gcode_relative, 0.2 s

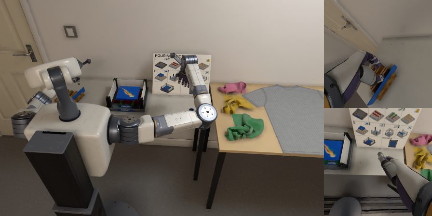R 541 -391 1054, -24 48 -84, 85 -31 -42, 27, tips 55 104 74, 26 139 103, 4 153 102, -18 145 98, -40 123 85. L 739 309 931, 4 1 -100, -65 -76 -3, 26, tips 15 -27 124, 24 -68 126, 7 -67 125, -10 -40 66, -22 -39 59. Base. Camera -581 -413 1846, 76 7 -65, 8 -100 -1

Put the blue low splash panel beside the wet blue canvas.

T1 G91 G1 X0.0 Y0.0 Z0.0 A0.0 B0.0 C0.0 S28.5
T1 M100 (index) 0.8 2.1 -2.0
T2 G91 G1 X-16.0 Y6.5 Z-10.0 A4.2 B4.3 C9.4 S25.6
